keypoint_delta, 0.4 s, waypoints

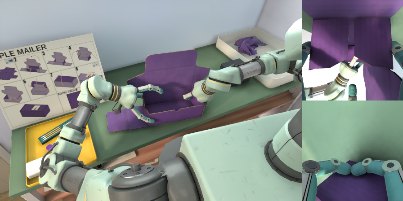R 199 643 630, -16 86 49, -31 43 -85, 9, tips 0 -12 129, 8 2 127, -16 8 133. L 6 581 544, 84 50 21, -45 43 78, 127, tips 0 76 147, 67 -41 145, -52 -30 147. Base. Camera 665, 0 73 69, 100 0 0

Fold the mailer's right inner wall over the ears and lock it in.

R503503501493505492499497507t500506496i494501498m515490488 L499500501506496487493507510t500497501i496505502m500500500 B500500500
